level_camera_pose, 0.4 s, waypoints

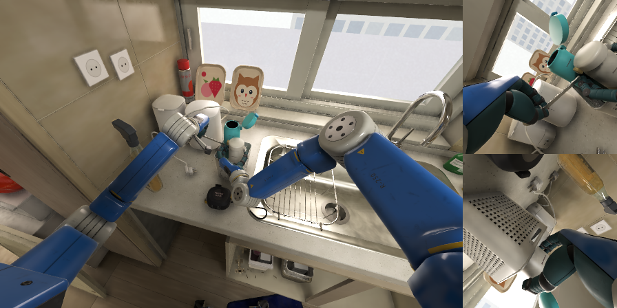R 24 516 528, 35 3 94, -94 0 35, 68, tips 15 5 124, 21 88 126, 4 88 125. L -112 449 552, -16 91 39, -35 32 -88, 0, tips 15 -40 124, 21 -53 125, 4 -52 125. Base. Head 0 45. Camera 1595, 1 71 71, 100 -1 0
R506629382535503594406500535068t500500500i500500500m500500500 L472612388484591539465532412000t500500500i500500500m500500500 B500500500 E500500

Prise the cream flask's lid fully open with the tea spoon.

R506628382535503594406500535058t500505500i500496500m500495500 Lt503481492i498515493m501505497
